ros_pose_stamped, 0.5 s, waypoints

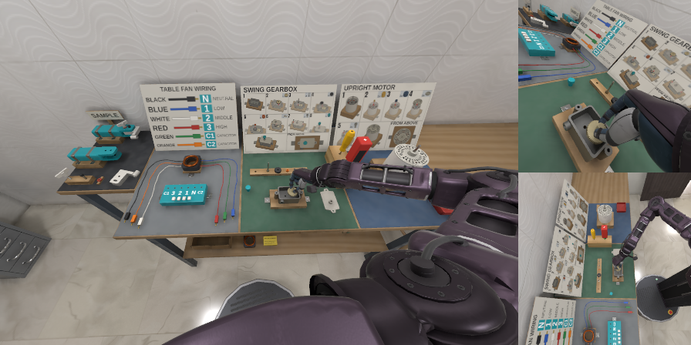R 417 -247 906, -4 26 -97, 98 17 0, 1, tips 12 29 105, 13 49 106, 6 37 58, -8 34 52, -18 33 46. Base. Head -17 52. Camera 122 -25 1448, 59 -18 -79, -29 -96 0
pose: {position: {x: 0.4170, y: -0.2468, z: 0.9060}, orientation: {x: -0.637, y: -0.759, z: -0.085, w: 0.100}}
gripper: {position: 0.0014}
thumb: {thumb_x: 0.0122, thumb_y: 0.0291, thumb_z: 0.1046}
index: {index_x: 0.0132, index_y: 0.0494, index_z: 0.1058}
middle: {middle_x: 0.0056, middle_y: 0.0368, middle_z: 0.0576}
ring: {ring_x: -0.0083, ring_y: 0.0339, ring_z: 0.0517}
little: {little_x: -0.0180, little_y: 0.0334, little_z: 0.0464}
base: {forward: 0.0000, left: 0.0000, turn_left: 0.000}
head: {pan: -0.297, tilt: 0.909}

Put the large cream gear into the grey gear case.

pose: {position: {x: 0.4177, y: -0.2470, z: 0.8953}, orientation: {x: -0.637, y: -0.760, z: -0.084, w: 0.101}}
gripper: {position: 0.0000}
thumb: {thumb_x: 0.0136, thumb_y: 0.0353, thumb_z: 0.1032}
index: {index_x: 0.0142, index_y: 0.0429, index_z: 0.1039}
middle: {middle_x: 0.0055, middle_y: 0.0367, middle_z: 0.0574}
ring: {ring_x: -0.0084, ring_y: 0.0340, ring_z: 0.0516}
little: {little_x: -0.0177, little_y: 0.0334, little_z: 0.0468}
base: {forward: -0.0003, left: -0.0001, turn_left: 0.000}
